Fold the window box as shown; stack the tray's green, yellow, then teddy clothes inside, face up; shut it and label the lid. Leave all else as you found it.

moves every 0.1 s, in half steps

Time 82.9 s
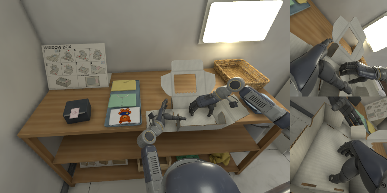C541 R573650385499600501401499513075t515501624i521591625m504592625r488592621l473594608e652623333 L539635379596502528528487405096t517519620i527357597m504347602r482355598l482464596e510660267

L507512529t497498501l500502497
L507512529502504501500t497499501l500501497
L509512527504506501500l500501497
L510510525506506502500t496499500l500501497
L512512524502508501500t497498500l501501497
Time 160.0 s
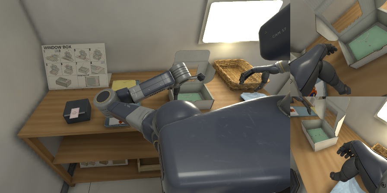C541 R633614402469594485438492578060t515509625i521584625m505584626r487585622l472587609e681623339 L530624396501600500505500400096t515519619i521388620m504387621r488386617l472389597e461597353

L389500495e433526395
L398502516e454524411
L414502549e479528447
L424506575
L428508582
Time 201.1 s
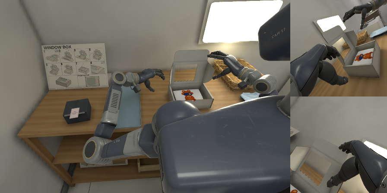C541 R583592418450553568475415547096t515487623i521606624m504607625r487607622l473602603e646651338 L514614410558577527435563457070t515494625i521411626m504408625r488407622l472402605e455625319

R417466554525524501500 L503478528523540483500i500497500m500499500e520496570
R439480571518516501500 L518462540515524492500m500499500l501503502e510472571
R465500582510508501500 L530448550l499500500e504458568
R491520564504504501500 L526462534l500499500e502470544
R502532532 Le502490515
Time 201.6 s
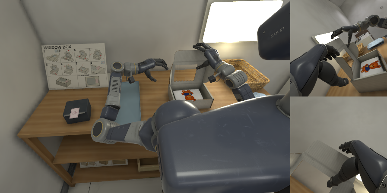C541 R569589436458542580480409538096t515487623i521606624m504607625r487607622l473602603e636648350 L518604420568570523434572478076t515499624i521408626m504408625r488407622l473408608e458619336

R503528490502502501500
R501516459505500504500 L499498496
R502520449507500504500i500498501
R503528451507500504500i500497501
R501540457507500504500i500495502
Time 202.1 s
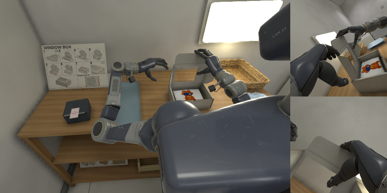C541 R569594427458536583483407531096t515487623i521611622m504607625r487607622l473606601e633655335 L518604419568570524434572478076t515499624i521408626m504408625r488407622l473406607e458619336

R501552465507500504500
R500564477501500504500i500491503l498498502
R501572490i499488504l498496503
R501570496492500500500i499487504l498496503
R503562497488500497500i500490503
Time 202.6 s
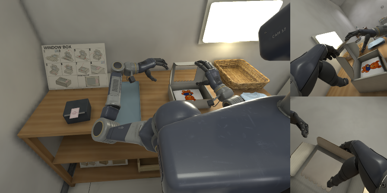C541 R569607420457531585485405528096t515487623i521606624m504607625r487607622l472605602e629660315 L518604420568570523434572477076t515499624i521408626m504408625r488407622l473406607e458619336

R503556505485500494500i500492503l499498501
R503552513486500492500l501500500
R503536511489500495500r500499500l501501499
R502520507i500496501m500497501r500497500
Ri500499500
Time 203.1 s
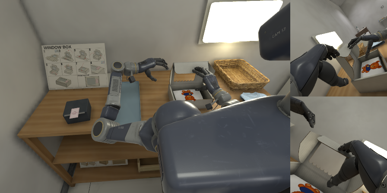C541 R570617421459539582482408535096t515487623i521600626m504609625r487610621l473602603e628660312 L518604420568570524434572477076t515499624i521408626m504408625r488407622l473406607e458619336

Ri500500499m500495501r500495501
Ri500501499
Ri500504499m500494501r501495502
Ri500506499
Rm500494501
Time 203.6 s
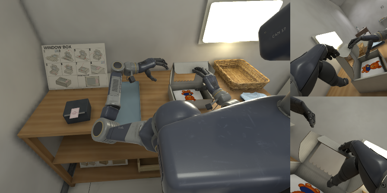C541 R570617421459539582482408535096t515487623i521604625m504608625r488608621l473601604e628660312 L518604420568570524434572478076t515499624i521408626m504408625r488407622l473406607e458619336

Rm500494501r500495501
Rr500495501 L504498499
hold
Rm500495501
Rr499496501
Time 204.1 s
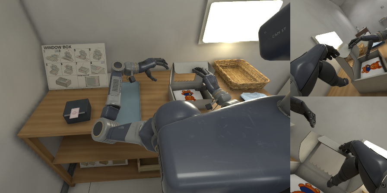C541 R569617421459539582482408535096t515487623i521606624m504606625r488606621l473601604e628660312 L518604420568570523434572478076t515499624i521408626m504408625r488407622l473406607e458619336

hold
R504488495498500499500t500510501i500492501m500490500r500490500l499495503 L504496501
R503458482501498502500t500510502i500488501m500488500r500487500 L507490506
R507432489503494503500t500509501i500494500m500489500l500495502 L508484508
R517420513501486502500t500506500i500496500m500503500r500503500l500498501e566482599 L510482509
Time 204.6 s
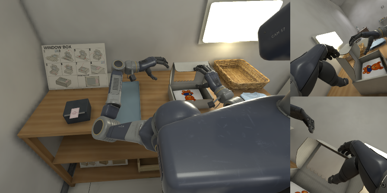C541 R570609419457538582482407533083t515497624i521595625m504595625r488595621l473595607e630660316 L519602421568570523434572478076t515499624i521408626m504408625r488407622l473406607e458618338

R526426526500478500500t500504501i500499501m500501500r500499500l500499501e600464614 L510484509
R536452520497474497500t500509501i500494501m500497500r500499500l499501500 L508488508
R541472511493474494500t501509501r500499500 L505490505
R544478506494472492500t500498499i500501499m499500500r500498500e644402543 L504490501
R539482502494476492500t500507500i500497500m500497500e631392527 L504490501
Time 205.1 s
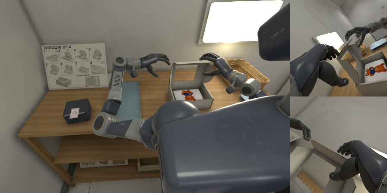C541 R578596424441542568471409531071t515506625i521591626m504594625r488595622l472593608e663643338 L521599423568570523434572478076t515499624i521408626m504408625r488407622l473406607e459616340

R535486501493482494500t500495499i500501499m500499500e602400513 L503494503
R527490499495484496500r500499500e573418505 L503496503
R525490501495484496500 L502494501
R525488499495484496500 L502494501
R526486497495484496500 L502494501
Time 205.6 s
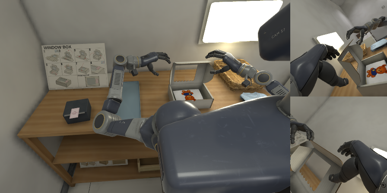C541 R586594424434549556461413530075t515502624i521592625m504592625r488593621l472593608e680625339 L521598424568570523434572477076t515499624i521408626m504408625r488407622l473406607e459615342

R526488497495484496500 L501494502
R540490507491474489500 L505492505
R557492520487458480500e500462548 L507488506
R561496533488452476500e500436570 L508484508
R554506544490452477500e488424584 L508484510
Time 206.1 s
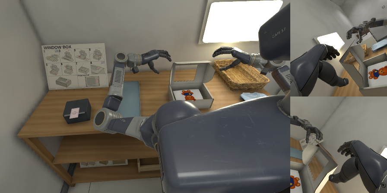C541 R598592428428562531442422523075t515502624i521592625m504592625r488593621l472593608e678619348 L523595426568570523434572478076t515499624i521408626m504408625r488407622l473406607e459613344

R536508535491464481500 L504488507
R517502515494482490500 L502494501
hold
hold
hold
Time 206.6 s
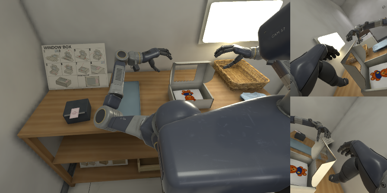C541 R603594432430569516432428515075t515502624i521592625m504592625r488593621l472593608e676611357 L523594427568570524434572478076t515499624i521408626m504408625r488407622l473406607e460611345

hold
hold
L499500498
L499500498
hold
hold
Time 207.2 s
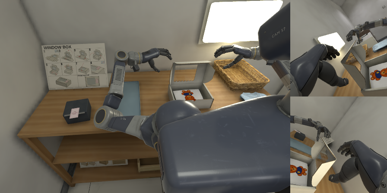C541 R603594432430570516432428516075t515502624i521592625m504592625r488593621l472593608e676611357 L523594428568570524434572477076t515499624i521408626m504408625r488407622l473406607e460611345

R467508499 L536506506500502500500e509500513
R437514502502502501500 L569514513e520502526
R433516502502500501500 L573516514500504500500e524506527
R445516504500498500500 L558516509501504498500e522506525
R449514503500496500500 L550514507501504498500
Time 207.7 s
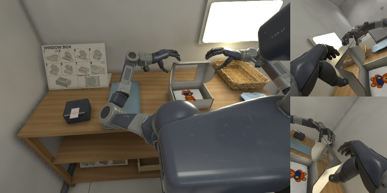C541 R590597433430569516432428515075t515502624i521592625m504592625r488593621l472593608e672613360 L537598430569570521434572479076t515499624i521408626m504408625r488407622l473406607e464612350

R452514500500496500500 L547514502500504500500
R471520478 L532520482
R487526455e511526474 L515526459
R499524444502498501500e518526464 L507524444502502501500
R498522439500494500500 L508522440500506500500
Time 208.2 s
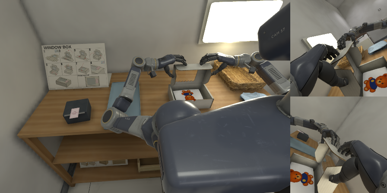C541 R584603426429569514432428513077t514501624i521592625m504593625r488593621l472593608e672618357 L544603424569570520433572481078t514500624i521407625m504407625r488407622l473406607e464618347

R499526444500490500500i500500501 L507526444500510500500t501498501e492526469
R498530448500486500500m500499500 L506532446500514500500e497524474
R499534450498484499500 L505536450498518501500e501524480
R500540452499482498500t501502501 L504542454498518501500m500501501r500503500l500501501e505524483
R499546456499482498500t502502501m500497501 L504546455499518502500t501494500i500503500m500503500r500505500l500504502e507524483
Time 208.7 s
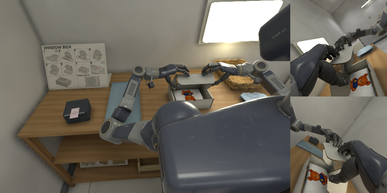C541 R584611411428569506431428505078t514500624i521592626m504594625r488593621l472593608e673626349 L545611409572569512432573489078t515499625i521408626m505405625r488407622l473406607e464625339

R500544463499482498500 L504544462499518502500t501493500e508520486
R499530479t501504501m499498501r500496500l500497501 L504530478i500503500
R500512494t500508500i500498500m499498500 Lt500495500i500503500m499504501r500503500l500502500
L501502498t500495500i500504500m499505501r500503500l500503500
R500500500500500500500t499505500 L501500498t500496500r500503500
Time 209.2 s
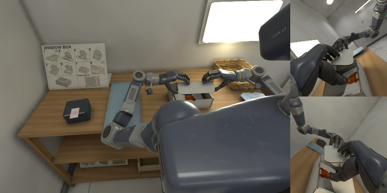C541 R584617406428569500431428500071t516506625i521591626m504593625r488590621l473588609e672629347 L546617404572569506431572495069t515493625i521413626m504407625r488413622l473412609e465628337

Rt500504500i500498500m500497500r500497500l500501500 Lt500498500i500501500r500502500
Rt500504500i500498500m500496500l499500500 Lt500501500i500499500m500504500
R502494499499502498500i500498500 Li500498500
R515470498492520485500r500498500l500499500 Lt500501500m500503500
R528448495485538471500t499501500m500497500r500497500l500498500e562430484 Lt500501500
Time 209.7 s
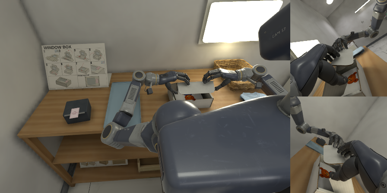C541 R585615406431573502428431506064t516510625i521589626m504589625r488587621l472588610e675627346 L546617404572569506431572495069t515494625i521412626m504407625r488415622l473413609e465628337

R521458483478544465500t499492499i500503499m500503500r500506500l500506498e570408480 Li500499500
R504480476476546467500i500504499l500505499e559400483
R494492476477544471500i500503500e547396488 Lt500501500
R494496484486526484500t500497500l500502499
R498498493495508495500
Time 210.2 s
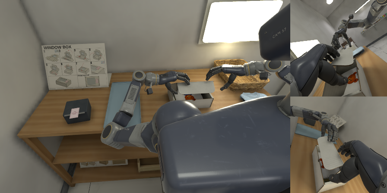C541 R588609402456589508421457544075t515502624i521592625m504592625r488592621l473591608e689602342 L546617404572569506431572495071t515495625i521412626m504408625r488415622l473413609e465628337

hold
hold
R501498498500500500500 L501498498
hold
hold
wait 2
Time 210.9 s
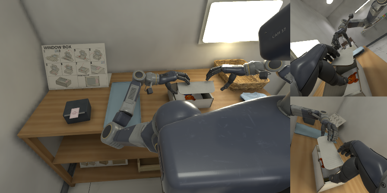C541 R588609402456590508421458545076t515501624i521592626m504592625r488592621l473591608e689602342 L546617404572569506431572495071t515496625i521412626m504408625r488415622l473413609e465628337

R498500493495510495500 L501502498
R497498487489522487500 L502502499
R495498486482534481500
R492500492477544477500 Li500499500
R488506507478550484500
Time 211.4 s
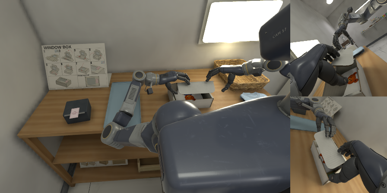C541 R588610400470595505430475567076t515501624i521592626m504592625r488592621l473591608e690582344 L546617404572569506431572495071t515496624i521411626m504408625r488415622l473413609e465628337

R483508524479556492500e465428546
R483510533481558495500e455482567
R484514535479558494500e450514578
R486520529473544493500e448506569
R489524524469528492500 L496496499499500502500
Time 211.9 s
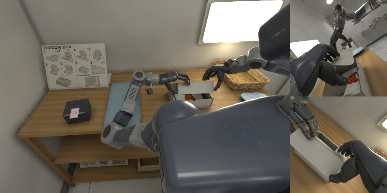C541 R584614407479598497469496595076t515501624i521592626m504592625r488592621l473591608e678575360 L546617404572569506431572495072t515496624i521411626m504408625r488415622l473413609e465628337

R494516513479512492500 L471478498498500514500
L444462501498498529500
R502502494498500499500 L426468505499498535500t500503500i500497500m500498500r500492500l499493499e458422511
L420488511497500534500e466428509
L419500515497500532500e477436510
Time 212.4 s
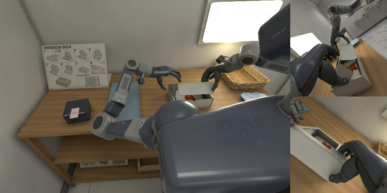C541 R583616409482598489475506597077t515501624i521592626m504594625r488592621l473591608e674573364 L530612406553584505416554493075t515498625i521409626m504408625r488409622l472407608e457614339

R501500498m499498500 L425508515498500531500e483446508
L458534509499500520500e493480502
Rm499498501 L498562501e505522495
R502500499 L516572500e510538492
Rm500497501 L519566499500500500500
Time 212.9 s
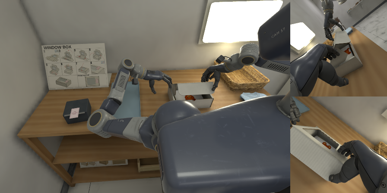C541 R583616409482598489475506597076t515501624i521592626m504593625r488592621l473591608e674573364 L521624408541591504409541492076t515499625i521408626m504408625r488407622l472407608e456612338

L519556499
L519548497
L517544498
Rm499497500 L513540499e507516498
L506524500
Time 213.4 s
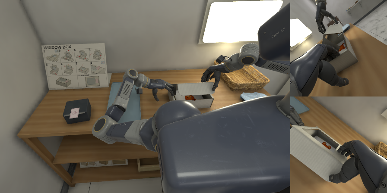C541 R583616409482598489475506597076t515501624i521592626m504592626r488592621l473591608e674574364 L525637408541591504409541492076t515499625i521408626m504407625r488407622l472407608e459619337

L502514499
Rm500497499
hold
R502502501502500501500 Lm500503502
R501514504512500503500
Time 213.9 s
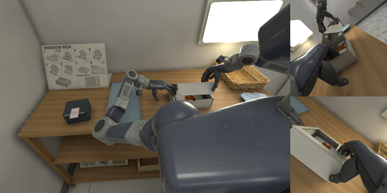C541 R583616409482598489475506597076t515501624i521592626m504592625r488592621l473592608e674574364 L525637408543590504410543493078t515499625i521407625m504406624r488407622l472407608e459620337

R501526511521500506500
R502532515519500505500m501499500 Li500501500m500504502
R502532517515500504500m501500501
R504534509519500505500e513532489
R503536497525500507500m500501501e519540482 Lm499504502
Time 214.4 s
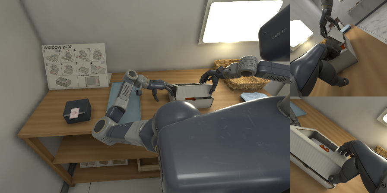C541 R583624413477597506474488596077t516499624i521592626m505591625r488592621l473592608e678581362 L525637408543590505410543492077t515499625i521408625m504406625r488407622l472407608e459620337

R502532484523500506500t499503501e518540480 Le501496504
R502526478513500506500t499504501e515532483
R501520473492500500500 Lm500504502
R501516467473500493500m500496500
R500514469458500488500t500499500m500494500 Lm500505501
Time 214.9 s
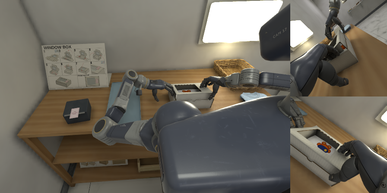C541 R584629407476597509475485596077t515503625i521592626m504597625r488593621l473592608e680584360 L525637408543590505410543493077t515499625i521408625m504406626r488407622l472407608e459620337

R499516473451500489500m500492500
R498510483467500493500
Rm500495500e494488507
Lm499506501
hold
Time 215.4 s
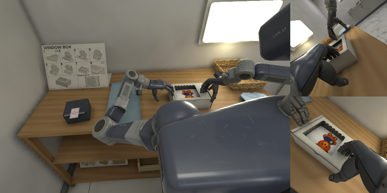C541 R583631403482597487475508596075t515502625i521592626m504592625r488593621l473592608e676579363 L525637408543590505410543493077t515499625i521408625m504407625r488407622l472407608e459619337

R503500497 L504510499
R501482498 L502496499
R500456500498500499500 L501478498
R502428501500498500500m500502500 L488460499m500505500
R506416500502494501500m500503500e503464490 L472446497m500499499
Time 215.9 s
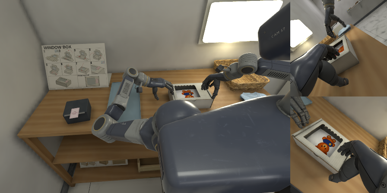C541 R584622403482597486474509596074t515502625i521592626m504589625r488593621l473592608e676576363 L524633409541591504409541493074t515499625i521408625m503412626r488407622l472407608e458617338

R524442504506476500500m500503500e519490476 L456442494m500496499
R540478513510458501500 L452446493
R549496519512450501500 L470466496m501497500
R552498520513448499500 L490488499
R551498518513448499500
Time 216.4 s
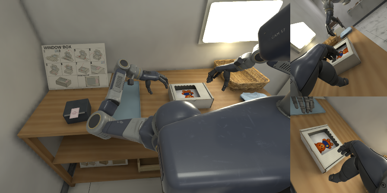C541 R594615407487598489442501581076t515501625i521592626m504592625r488593621l473592608e683582355 L515622408541591504409541492076t515499625i521408625m504408625r488407622l472407608e455611337

R549498518515448500500e513548481
R549498518515448500500e508536488
R551498518513448499500 Le498494501
R549498518513448499500 L501498498
R549496518515448500500
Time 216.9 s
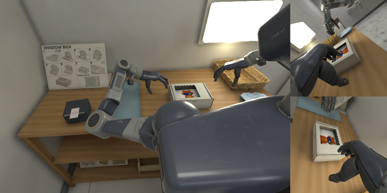C541 R607614412490599495411493545076t515501625i521592626m504592625r488593621l473592608e685593352 L515622408540591504409541492076t515499625i521408625m504408626r488407622l472407608e454610337

R550498516515446500500
R546496515513450499500
R528498510509470498500
hold
hold
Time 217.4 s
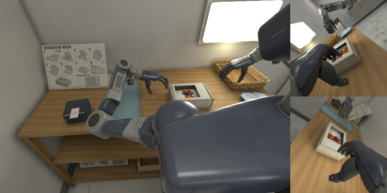C541 R616614416491600501401491512076t515501625i521592626m504592625r488593621l473592608e683596355 L515623408540591504409541492076t515499625i521408625m504408626r488407622l472407608e455611337

R499498498500500500500
hold
R501500498
Lt500501500i499498500m500506499r500501500
Lt500505500i497493500m500523491r500517497l501506502
Lt500510499i496490499m501543470r501539483l504532499
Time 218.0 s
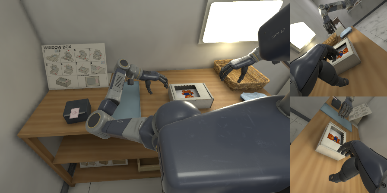C541 R616614416491600501401491512076t515501625i521592626m504592625r488593621l473592608e682596355 L515623408540591504409541492075t515501625i520405626m504417623r488412621l472409609e455611337

Lt500511499i495491499m502539456r502547459l507553478
Lt500508499i497494499m502522465r502532450l505544454
Li498497499m501506482r501512465l502519458
Lm500502493l500500475
Lm500500495r500500496l500497492
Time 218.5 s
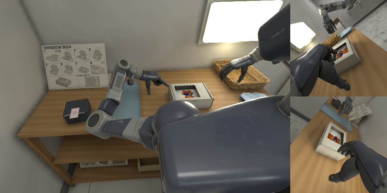C541 R616614416491600501401491512076t515501625i521592626m504592625r488593621l473592608e682596355 L515623408541591504409541492070t515512623i515397624m506457578r490460568l479462564e455611337

Ll500499496
hold
hold
L495498495500498500500t500498501i500501501
L463498475502484499500t500486502i500509501
L429498456505468497500t500484501i500512501
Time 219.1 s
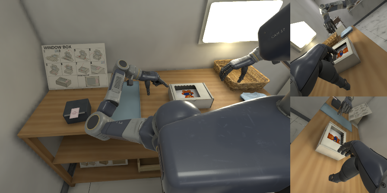C541 R617614416491600501401491512076t515501625i521592626m504592625r488593621l473592608e682596355 L513623406541591506410541488066t515509624i515401625m506456575r490460566l478461560e453612333

L411496447505460495500t500488500i500512500e477532386
L411496445505460495500i500510500e487528387
L413498447505460495500t500499498i500511500e500528392
L415498448505460495500t500498498i500511500e511528399
L415496448505460497500t500490500i500511500e517524407
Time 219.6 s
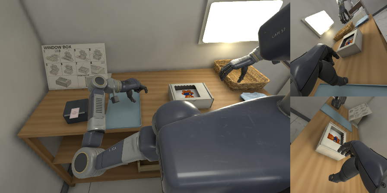C541 R616614416491600501401491512076t515501625i521592626m504592625r488593621l473592608e682596355 L488622393538588526422546458043t515496624i515420626m506456575r490460566l478461560e451621302

L415496448505460497500t500488500i500512500e523522415
L415496448505462495500t500489500i500513500e533534430
L415498448505462497500t500490500i500507500e545552456
L415498448503460497500t500490500i500505500e551560481
L414496450503460497500t500490500e551558495
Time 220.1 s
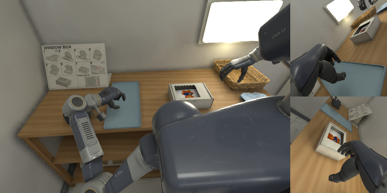C541 R616614416491600501401491512076t515501625i521592626m504592625r488593621l473592608e682596355 L464621379528586543444551435019t515479625i515434626m506456574r490460566l478461560e462633286

L417496448505460497500t500498500i500505499e546550506
L417498448505460497500t501490497i502513496m500500498r500500498l501499498e539544515
L416498450505462497500t500498499i500501499m500501500r500500499l501500500e531534523
L416498450505462495500t501491498i501505498m500500499r500500499l500500499e524526527
L416496450505460495500t501488497i501508497m500500497r500500497l500500497e517520529
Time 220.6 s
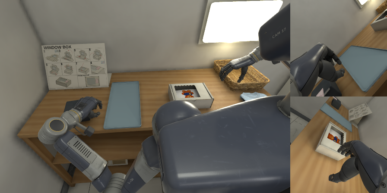C541 R616614416491600501401491512076t515501625i521592626m504592625r488593621l473592608e682596355 L440620366513582556474557422006t516470623i516442624m506457574r490460565l479461559e473644290

L416496450503460497500t501487496i502511496m500500497l501500497e510514532
L416496450503460497500t499506502i498490503m500500502r500500502l500500501e504508532
L416496450505460497500m500500502r500500502l500500502e501506534
L418498451505460497500i498489503m500500502r500500502e498502524
L423498454505464497500m500500501r500500501l500500501e494498515
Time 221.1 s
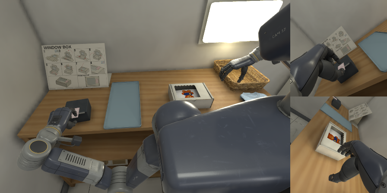C541 R616614416491600501401491512076t515501625i521592626m504592625r488593621l473592608e682596355 L417620353494579560507561421008t515470624i515437625m506456574r490460565l478461559e474646298

L452496470502476499500e495498509
L484496489
Ll501500500
hold
hold
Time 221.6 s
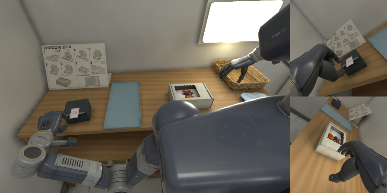C541 R616614416491600501401491512076t515501625i521592626m504592625r488593621l473592608e682596355 L410619349488579560515561423010t515471624i515436625m506456574r490460566l479461559e473646299

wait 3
L502496499
hold
L501498498
hold
L499514510504500501500
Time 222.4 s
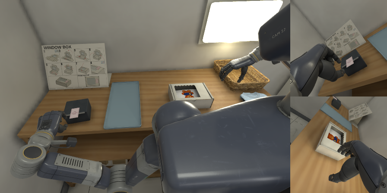C541 R616614416491600501401491512076t515501625i521592626m504592625r488593621l473592608e682596355 L410619350488579561515562423010t515471624i515436625m506456574r490460566l479461559e473646299

L498540529512498503500
L499560541517496505500
L500566546519496505500
L497552541514496502500
L495526532
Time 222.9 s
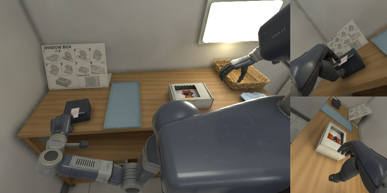C541 R616614416491600501401491512076t515501625i521592626m504592625r488593621l473592608e682596355 L409633361484570570516572432010t515471624i515436625m506456574r490460566l479461559e484653304

L495506526502500501500
L496500524
L496500524
L494500521
L497500518
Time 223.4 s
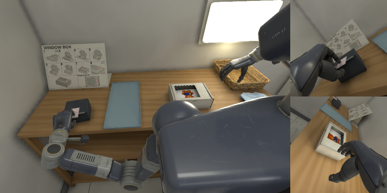C541 R616614416491600501401491512076t515501625i521592626m504592625r488593621l473592608e682596355 L408634368484570570515572432010t515471624i515436625m506456574r490460566l479461559e483652306

hold
hold
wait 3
L499498498
hold
hold
